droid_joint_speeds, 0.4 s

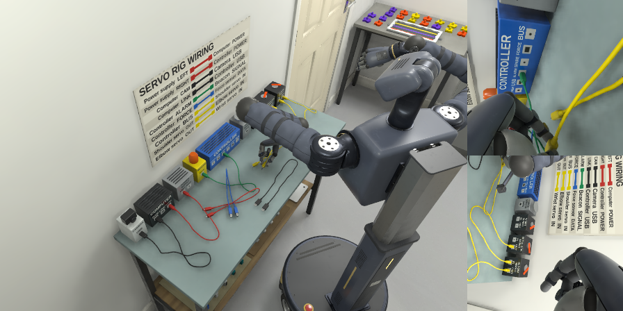R joints 95 73 -73 122 97 -54 -49, 508 -219 341, 67 -4 -74, 6 100 0, 17, tips 15 25 124, 15 69 125, 6 43 74, -10 40 66, -22 39 60. L joints 90 28 -127 110 72 -109 120, 384 271 38, -50 45 -74, -67 -74 0, 0, tips 15 -35 124, 17 -58 126, 6 -44 66, -10 -40 58, -21 -40 53. Torso joints 705. Base. Camera -531 743 1172, 64 -23 -73, -33 -94 0

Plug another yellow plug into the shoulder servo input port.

[-0.01, 0.01, -0.01, 0.01, -0.01, 0.01, 0.00, 0.83, 0.000, 0.000, 0.000, 0.000, 0.000, 0.000, 0.000, 0.000, 0.000, 0.000, 0.000, 0.000, 0.000, 0.000, 0.000, 0.22, -0.06, -0.01, 0.12, 0.03, -0.01, -0.16, 1.00, 0.000, 0.000, 0.000, 0.000, 0.000, 0.000, 0.000, 0.000, -0.005, -0.001, -0.003, -0.005, -0.001, -0.002, -0.003, 0.005, 0.000, 0.000, 0.000]
